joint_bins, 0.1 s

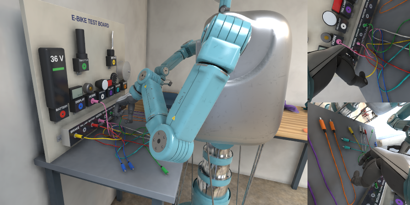R joints 90 62 -118 122 83 -32 -66, 373 -198 90, 41 -1 -91, -37 91 -17, 12, tips 17 28 106, 18 66 108, 6 43 74. L joints 22 19 -45 128 -7 -99 20, 409 122 122, 12 31 -94, -94 35 0, 27, tips 16 -18 108, 16 -77 109, 6 -43 74. Torso joints 336. Base. Camera 92 738 429, 26 -92 -30, -96 -29 4

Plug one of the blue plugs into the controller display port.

128 128 128 128 128 128 127 34 128 128 128 128 128 128 128 128 128 124 128 129 129 119 121 135 120 129 130 131 128 127 131 128 128 128 128 128 128 128
